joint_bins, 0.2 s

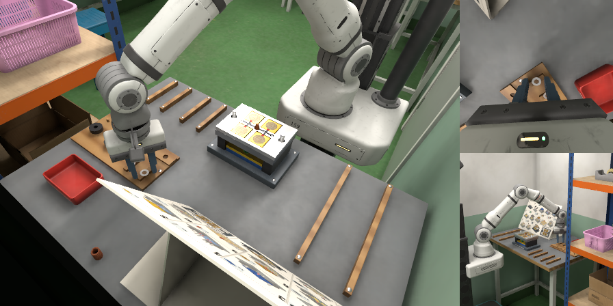R joints 22 39 88 0 52 98, 616 -223 28, 0 0 -100, 87 -50 0, 32. Torso joints 393. Camera 850 153 545, -57 -36 -74, -58 81 6

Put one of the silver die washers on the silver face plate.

128 128 127 128 128 128 1 128
